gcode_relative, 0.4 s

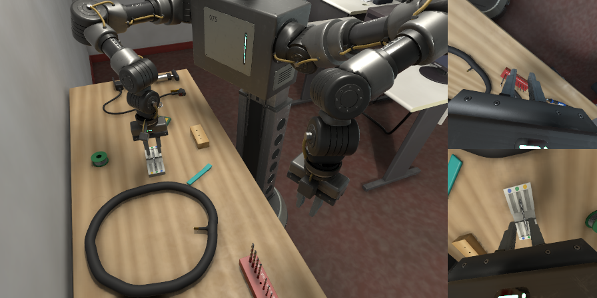R 441 -45 58, 0 0 -100, 88 -48 0, 26. L 388 501 213, 0 0 -100, 0 100 0, 24. Base. Camera 816 643 762, -53 -50 -68, -70 72 2

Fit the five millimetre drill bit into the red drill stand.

T1 G91 G1 X2.8 Y-0.6 Z-30.8
